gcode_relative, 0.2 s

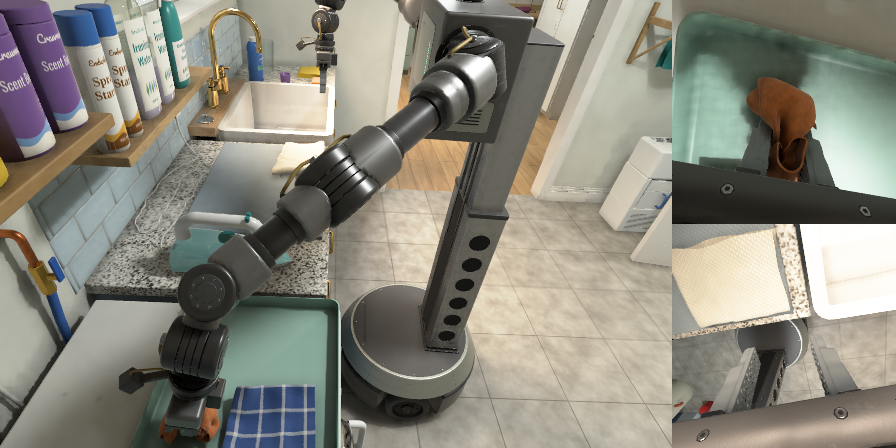R 407 -334 227, 0 17 -99, 5 -98 -17, 50. L 527 735 18, 21 1 -98, 5 -100 0, 22. Base. Camera 300 1041 681, 2 -80 -61, -100 -6 5

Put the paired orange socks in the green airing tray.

T2 G91 G1 X0.2 Y0.2 Z-1.6 A-0.1 B0.2 C0.0 S20.9
